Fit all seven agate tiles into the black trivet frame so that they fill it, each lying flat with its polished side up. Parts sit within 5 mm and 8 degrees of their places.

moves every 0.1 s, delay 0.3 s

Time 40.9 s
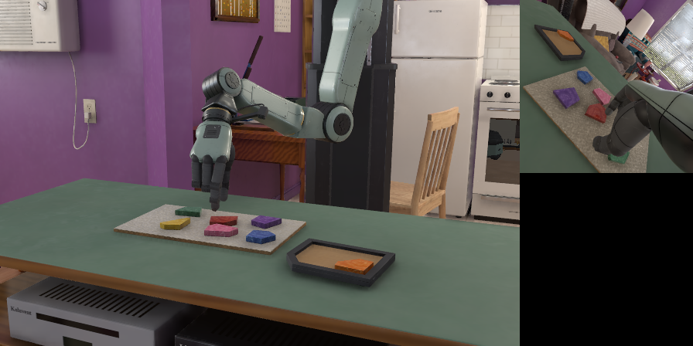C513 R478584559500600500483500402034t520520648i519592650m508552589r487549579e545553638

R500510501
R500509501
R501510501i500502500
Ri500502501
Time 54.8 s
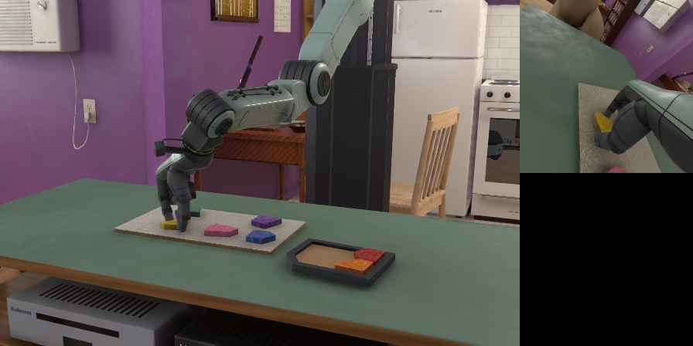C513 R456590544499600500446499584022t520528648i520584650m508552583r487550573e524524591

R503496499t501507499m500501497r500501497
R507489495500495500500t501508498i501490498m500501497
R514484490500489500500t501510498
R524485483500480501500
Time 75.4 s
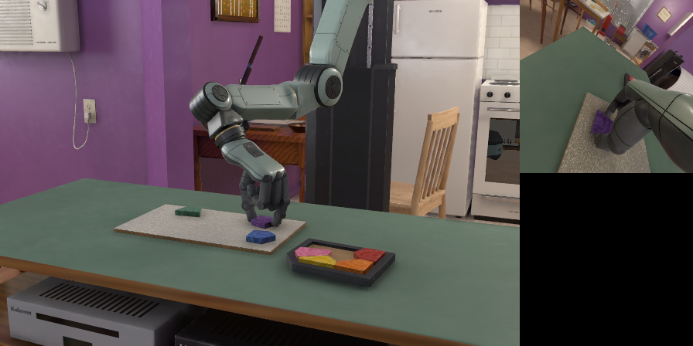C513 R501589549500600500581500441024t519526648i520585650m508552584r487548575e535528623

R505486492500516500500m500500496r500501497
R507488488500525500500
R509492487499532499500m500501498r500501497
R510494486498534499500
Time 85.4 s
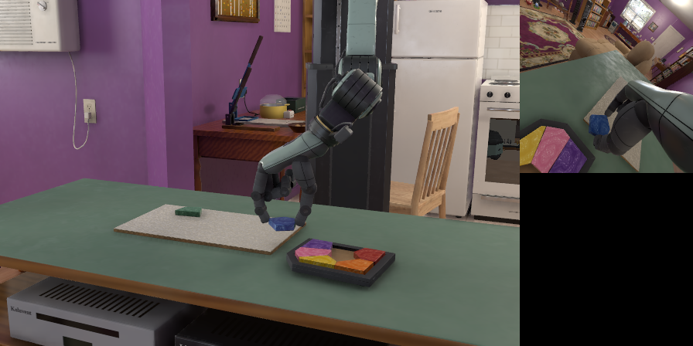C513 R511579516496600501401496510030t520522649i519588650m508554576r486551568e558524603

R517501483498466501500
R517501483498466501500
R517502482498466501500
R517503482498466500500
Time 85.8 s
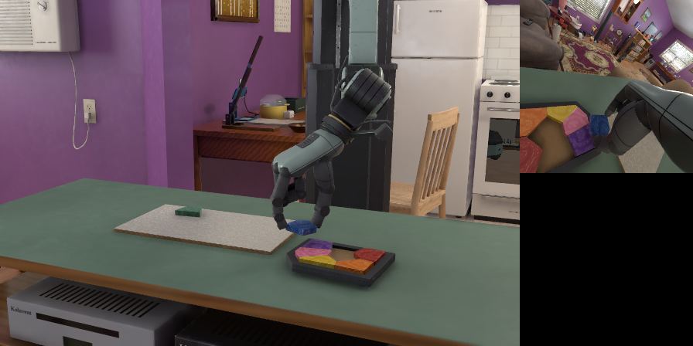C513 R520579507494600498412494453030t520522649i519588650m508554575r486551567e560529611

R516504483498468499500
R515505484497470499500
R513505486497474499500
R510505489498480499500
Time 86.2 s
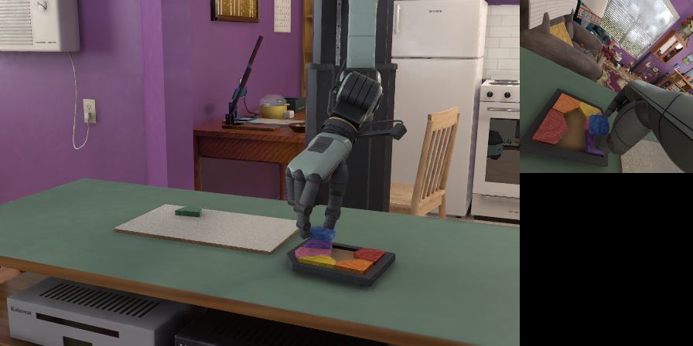C513 R527581499495600494446492416030t520522649i519588650m508554575r486551567e559530615

R507504492499487499500
R505503494499493499500
R503502497499497499500
R501502499
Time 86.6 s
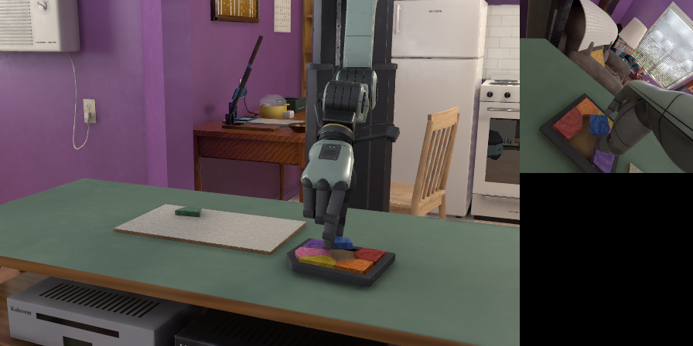C513 R532583494497600491474491404030t520522649i519588650m508554575r486551567e557530614

R501501499
hold
hold
hold
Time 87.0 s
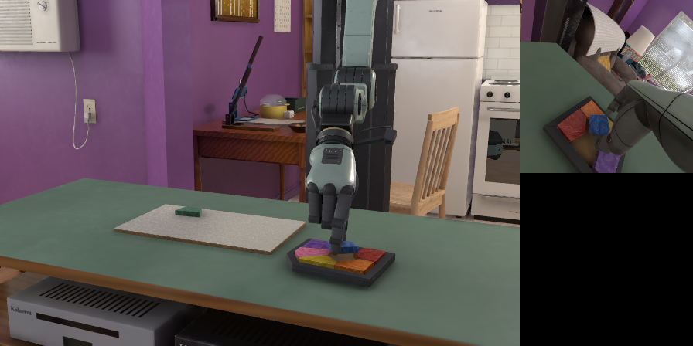C513 R533584493498599490477490403030t520522649i519588650m508554575r486551567e556529613

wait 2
R501501501499500499500
R501502501499501498500
R500503501
R499504500
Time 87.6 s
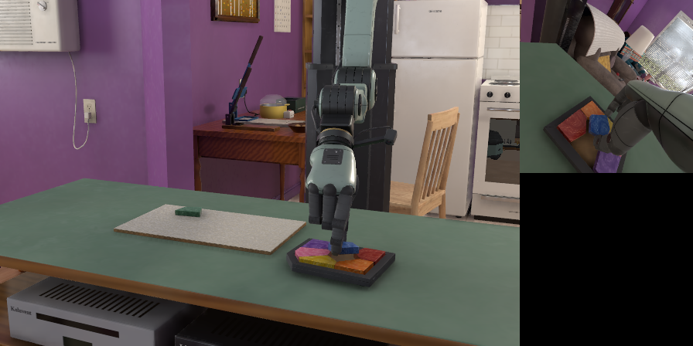C513 R533584493499599490477489403030t520522649i519588650m508554575r486551567e556529613

R500505500
R500505500
R500504499
hold
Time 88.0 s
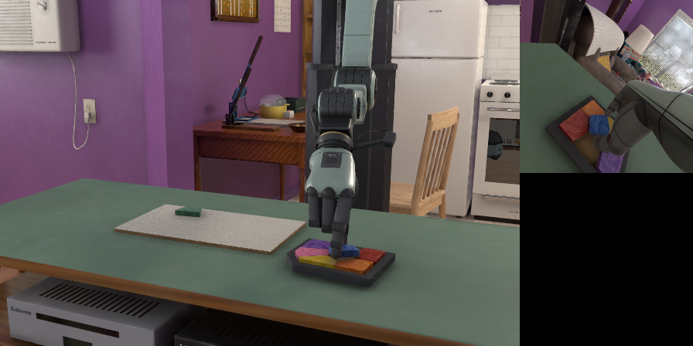C513 R533585493500599489476489404030t520522649i519588650m508554575r486551567e556529613

R499500499
hold
hold
hold
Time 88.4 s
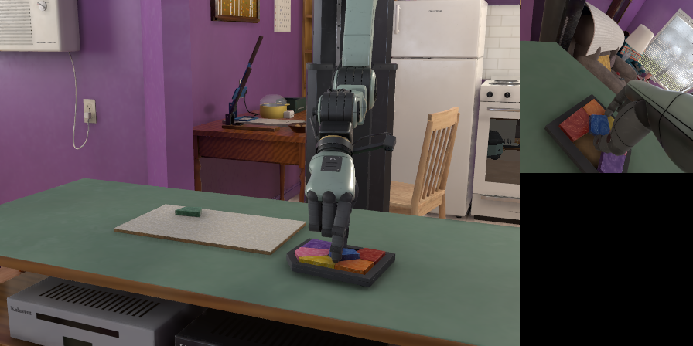C513 R533587493500599489476489404030t520522649i519588650m508554575r486551567e556529613

Rt500506499i501494499
R500500500500500499500t500501500i500499500
Rt500499500i500501500
R500499500500500500500
R500496500t500499500i500501500
R500491501500501500500t500497500i500504500m500499504r500499503
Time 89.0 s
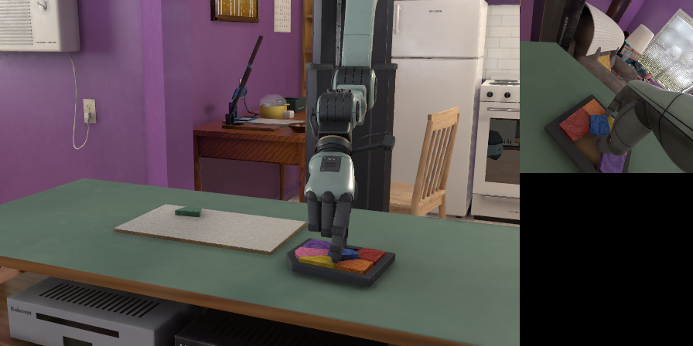C513 R533587493500599489476490404032t519520649i519589650m508554575r486551567e556529613

R497486504500505500500t500496500i500506500m500498508r500497507
R493484508501510500500t500498500m500498509r500497508
R487486515502518500500m499500507r500499507
R481489520502526500500m499500506r500500505
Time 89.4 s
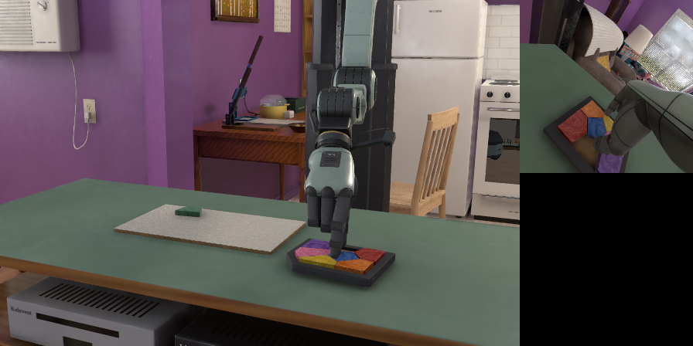C513 R532582494500599489471489405036t519518649i519593650m508552582r486549572e556530614

R478493524502531500500
R476496525503533499500r500500502
R474498526503533499500
R473498526503533499500
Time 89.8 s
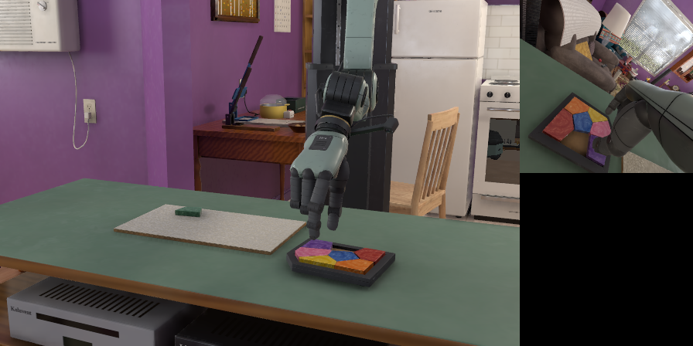C513 R523578503497600492436492424037t519517649i519595650m507552589r486548579e558531618

R474500527503533499500m500501501
R474501527503533499500
R473501528503534499500
R473501528502533498500
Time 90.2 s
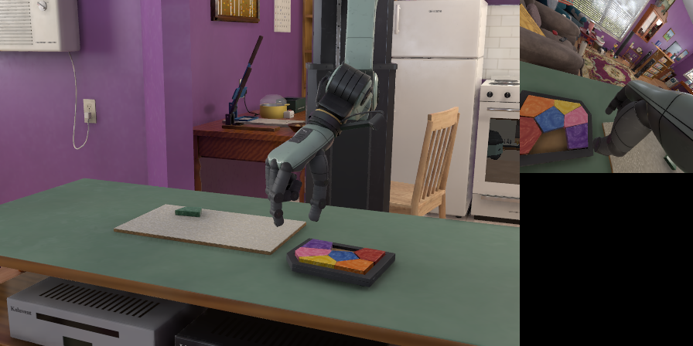C513 R513577514497600496409496458037t519517649i519595650m507552589r486548579e558531616

R475502525502529498500
R479502522502524499500
R485501515501516500500
R491501510501508500500
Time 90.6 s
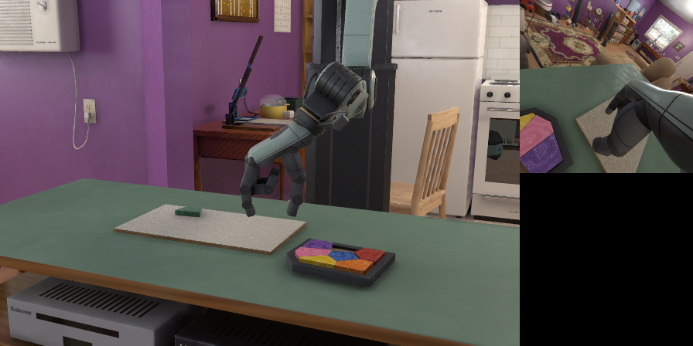C513 R502578526499600499400499504038t519517649i519595650m507553590r486548579e555529612

hold
R499500501
hold
hold
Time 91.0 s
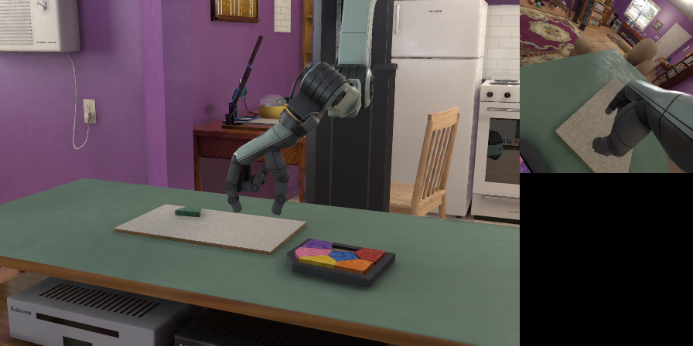C513 R497578530500600500402500520038t519517649i519595650m507553590r486548579e553528611

R500501500
Re500493500
Re500488500
Re500486500
R500500500e500489500
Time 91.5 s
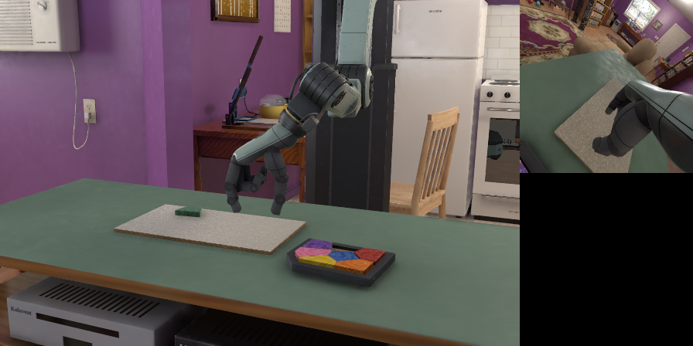C513 R497578530500600500402500520038t519517649i519595650m507553590r486548579e553527611

R500499500e500492500
hold
hold
hold
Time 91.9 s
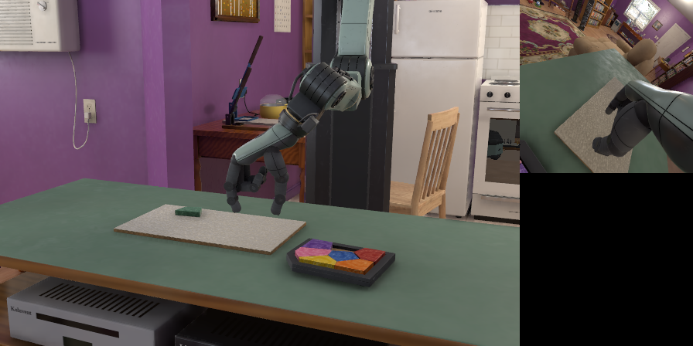C513 R497578530500600500402500520038t519517649i519595650m507553590r486548579e553522611

hold
R495500506500501500500
R489500512500504500500
R481500519500511500500
R475500525500518500500
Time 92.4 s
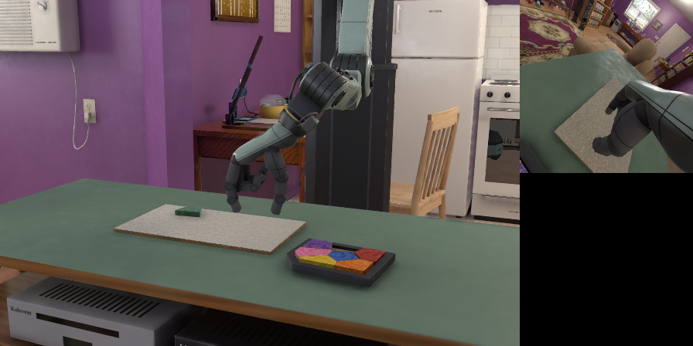C513 R497578531500600500402500520038t519517649i519595650m507553590r486548579e553522611

R472500528500525500500
R472499528500530500500
R473499526501533500500
R475499524501533500500
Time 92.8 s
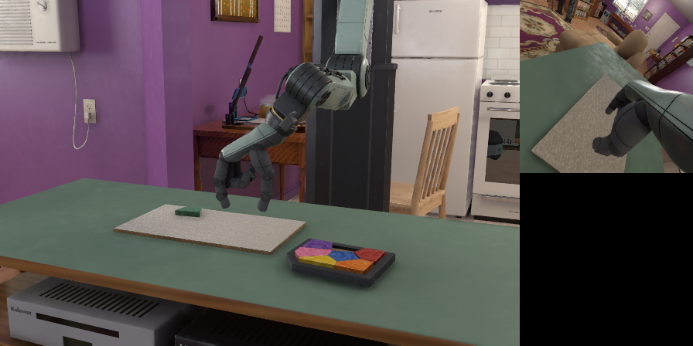C513 R488578540500600500408500539038t519517649i519595650m507553590r486548579e549521611

R477499522501533500500
R478500522501533500500
R479501521501533500500
R480502521500532499500
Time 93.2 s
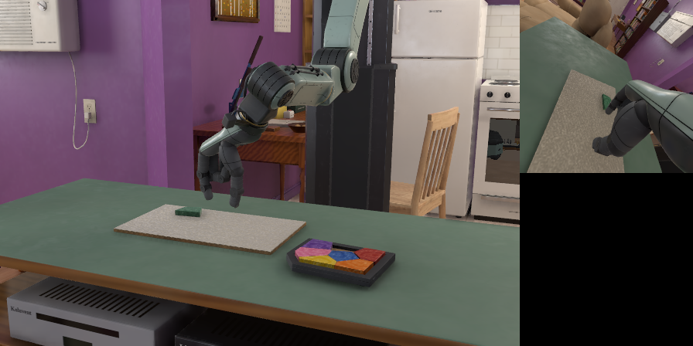C513 R477578551500600499438500578038t519517649i519595650m507553590r486548579e539515604

R481503520500530499500
R483504519501528500500
R487505516501523500500
R491505513500517500500
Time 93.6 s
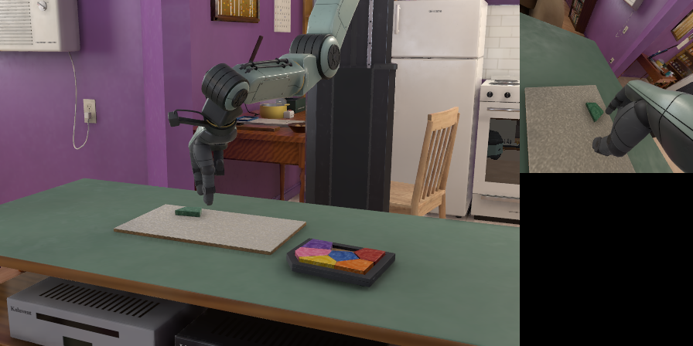C513 R468579560500600499482501598038t519517649i519595650m507553590r486548579e525506599

R494505509500510500500
R497503506500504500500
R499502504
hold
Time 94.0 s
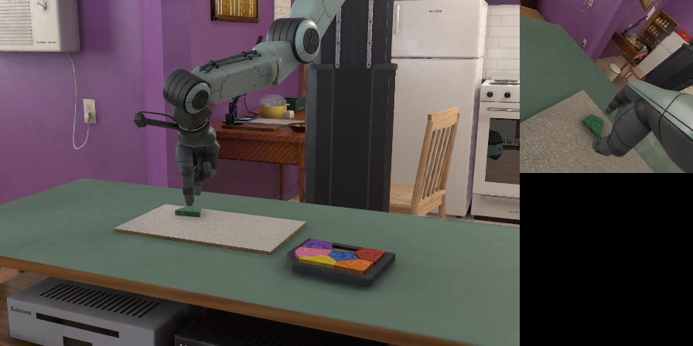C513 R462582567500600500514500599038t519517649i519595650m507553590r486548579e516499597

R501501501500500500500
R501500501
hold
hold
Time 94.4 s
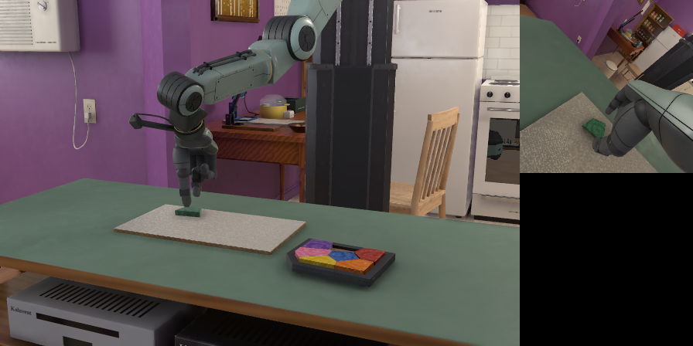C513 R462583568500600500516500599038t519517649i519595650m507553590r486548579e516500598

R500500500
hold
R500501500t500502500i500498500
R500506500t500505500i500495500
R500512499i500495500
R500515499t500504500i500495500
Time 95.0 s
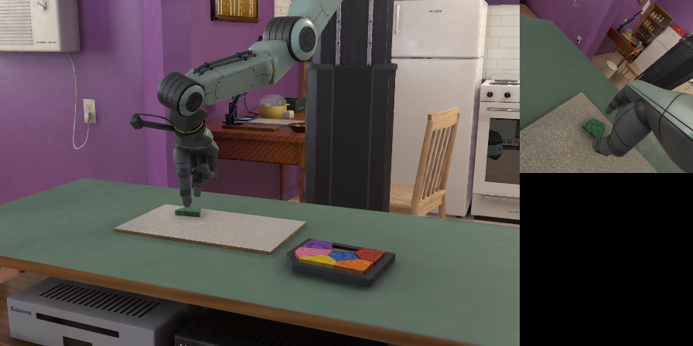C513 R462583568500600500516500599037t519517649i519595650m507553590r486548579e516500598

R499513499m500500499
R500508500t501506499i501493499m500500497r500500498
R500503500t500501500i500499500m501500500r500500501
Rm500500501r500500501
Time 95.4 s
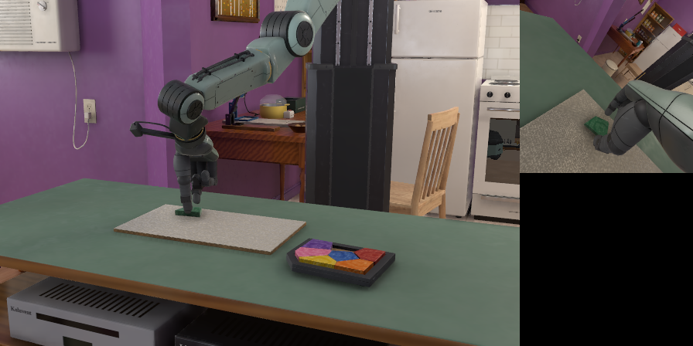C513 R462588568500600500516500599030t519522649i520590650m508553590r486548579e513494594

Rm500500502
hold
hold
Rt500504500i500496500
